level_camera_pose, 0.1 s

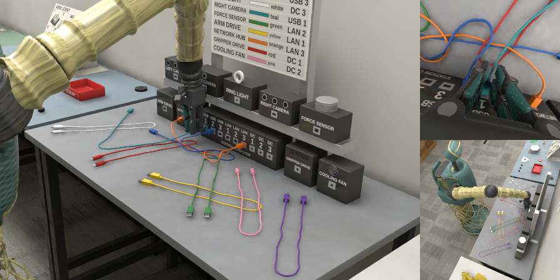R -44 697 1733, 6 100 5, -63 0 77, 15. Camera 751, 1 39 92, 100 -1 0
R489674683506600505437500577015

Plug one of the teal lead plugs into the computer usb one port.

R490674684507600506436500577000
